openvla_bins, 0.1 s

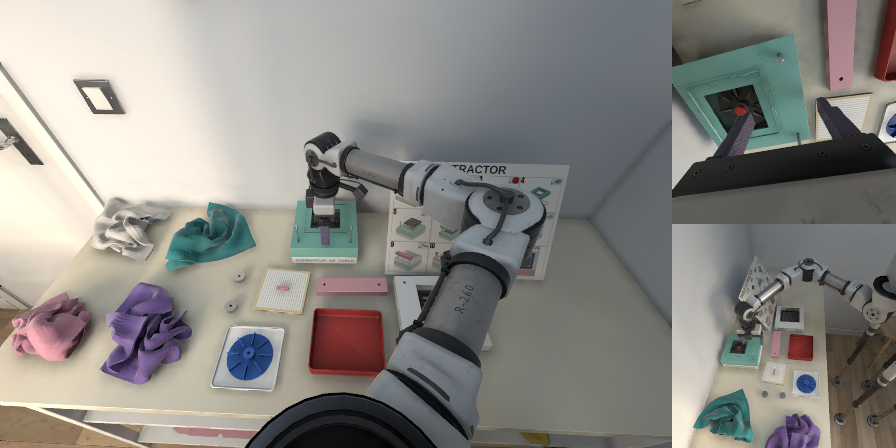R -26 7 779, 0 71 71, -1 71 -71, 88. Base. Head 2 46. Camera 678, 0 -70 -72

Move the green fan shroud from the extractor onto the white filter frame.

127 129 129 128 128 128 203 128 128 128 128 128
